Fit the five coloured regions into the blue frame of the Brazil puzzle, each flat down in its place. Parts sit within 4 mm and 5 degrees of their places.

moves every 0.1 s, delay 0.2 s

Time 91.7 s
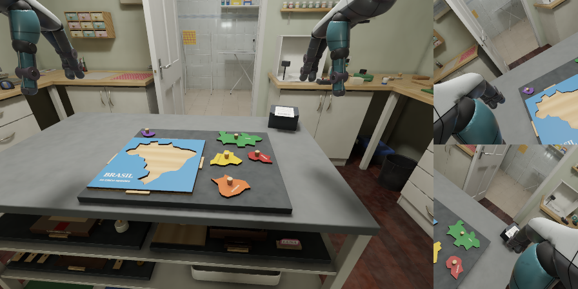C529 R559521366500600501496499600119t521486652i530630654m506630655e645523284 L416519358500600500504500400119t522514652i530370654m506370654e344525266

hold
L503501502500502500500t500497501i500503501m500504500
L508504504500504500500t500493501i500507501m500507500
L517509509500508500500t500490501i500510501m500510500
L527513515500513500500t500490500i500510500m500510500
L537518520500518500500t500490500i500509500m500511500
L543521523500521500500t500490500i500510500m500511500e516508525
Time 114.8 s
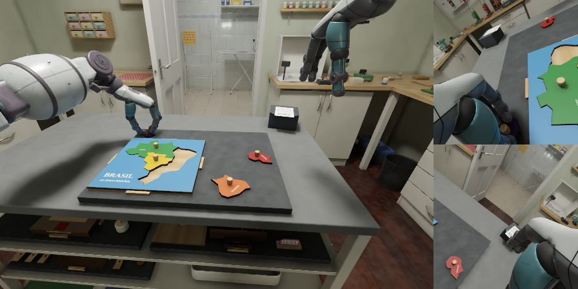C529 R559521366500600501496499600119t521486652i530630654m506630655e645523284 L431579424500600500407500462020t522462653i531422654m505422652e386535309

Lt501492499i500505499m501505499
Lt501492499i500505499m501505499
Lt501493499i500505499m500505499
Lt501490497i499506497m500506497
Lt500489497i499506498m500506497
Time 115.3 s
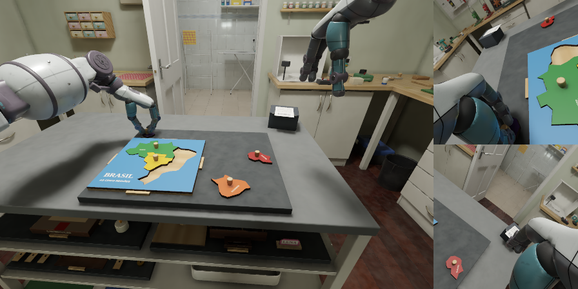C529 R559521366500600501496499600119t521486652i530630654m506630655e645523284 L431579424500600500407500462004t523453653i531428653m506429651e386535309

Lt499488497i499506498m501506497
Lt499488496i499506498m501506497
L500497500t499487495
L501492499i499505498m500504497
L502483494500496500500
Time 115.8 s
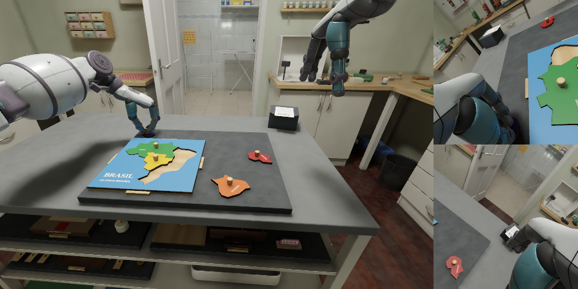C529 R559521366500600501496499600119t521486652i530630654m506630655e645523284 L431579424500600500407500462002t523452653i530429652m506430650e386535309

L504476488500491500500e479485485
L507476478500483500500e466481476
L511482469499477499500e458482466
L512489464500474499500e458477462
L513494462500472499500e465475464
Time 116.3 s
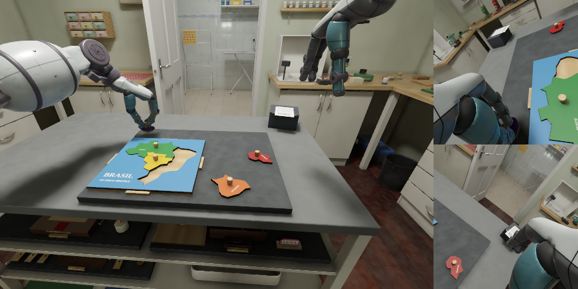C529 R559521366500600500496500600119t521486652i530630654m506630655e645523284 L434569417499600500416499446002t523451653i530428652m505429650e373527299

L514497461500471499500e472477468
L515499462499472499500e479479472
L515499463499472499500
L514501462499471500500e489488483
L515500460499469500500e492504492
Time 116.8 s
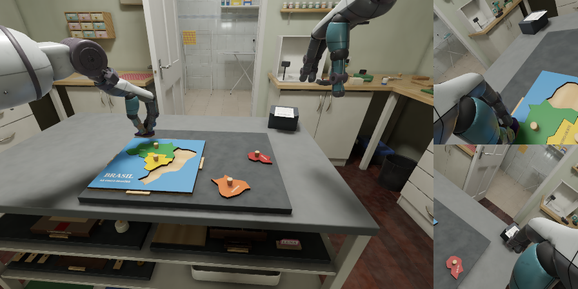C529 R559521366500600500496500600119t521486652i530630654m506630655e645523284 L441567396500600499455499411002t523451653i530428652m505429650e359514283

L516500458499468500500e496514500
L517500455499465500500e504504506
L518501453498463501500
L518501455498466502500
L515505461498470502500
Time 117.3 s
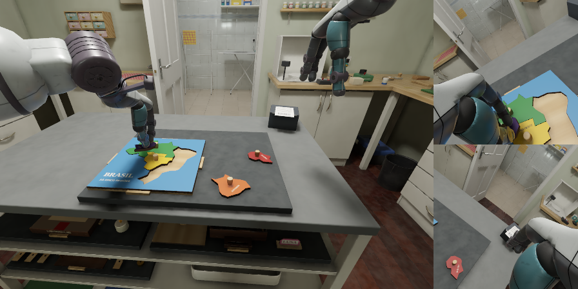C529 R559521366500600500496500600119t521486652i530630654m506630655e645523284 L450567373502600499514499401002t523451653i530428652m505429650e358515282

L510508473498478501500e518490515
L506511484498487501500
L503511493498494501500
L501511498
L500508500
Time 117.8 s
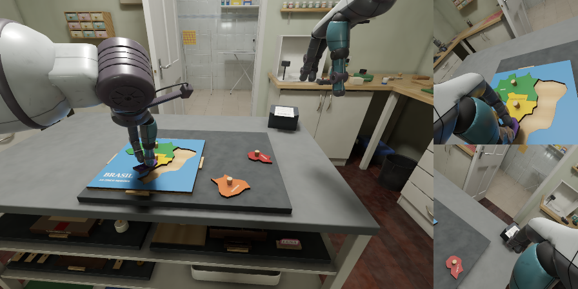C529 R559521366500600500496500600119t521486652i530630654m506630655e645523284 L456570357502600499553498415002t523451653i530428652m505429650e364512287

L500505500
hold
L500501500499500500500
hold
hold
